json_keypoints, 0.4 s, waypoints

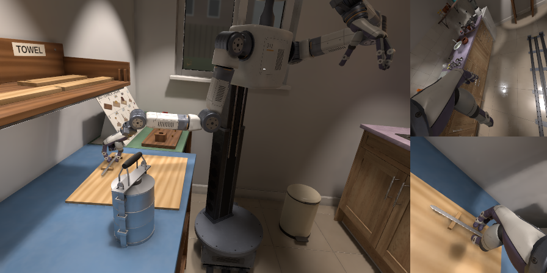R -108 -679 32, -2 -2 -100, -56 -83 3, 18, tips 15 29 124, 24 62 125, 6 62 125, -10 40 60, -21 39 54. L 519 -47 517, 0 0 -100, -100 0 0, 96, tips 15 12 123, 21 -106 124, 4 -106 125, -13 -107 122, -28 -104 102. Base. Camera 852 -880 495, -76 55 -34, 56 82 8
{"right": {"points": [-105.2, -676.3, 151.9, -97.0, -663.7, 31.4, -118.3, -694.8, 32.6], "thumb": [15.1, 29.4, 124.1], "index": [24.3, 62.1, 125.3], "middle": [6.4, 62.2, 125.3], "ring": [-9.9, 40.4, 59.7], "little": [-21.3, 39.4, 54.2]}, "left": {"points": [518.7, -46.5, 637.1, 460.7, -46.6, 517.1, 576.7, -46.5, 517.1], "thumb": [15.1, 12.0, 123.1], "index": [21.1, -105.7, 124.2], "middle": [4.0, -106.2, 125.3], "ring": [-12.5, -106.9, 121.6], "little": [-28.1, -104.4, 102.2]}, "base": [0.0, 0.0, 0.000]}

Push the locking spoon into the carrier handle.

{"right": {"points": [-113.5, -670.1, 151.4, -104.8, -656.5, 30.8, -127.3, -689.4, 32.1], "thumb": [15.2, 28.6, 124.1], "index": [24.3, 64.4, 125.4], "middle": [6.4, 64.1, 125.5], "ring": [-9.7, 40.3, 63.2], "little": [-21.5, 38.8, 58.5]}, "left": {"points": [518.8, -46.6, 637.1, 460.7, -46.7, 517.1, 576.7, -46.6, 517.1]}, "base": [0.0, 0.1, 0.000]}
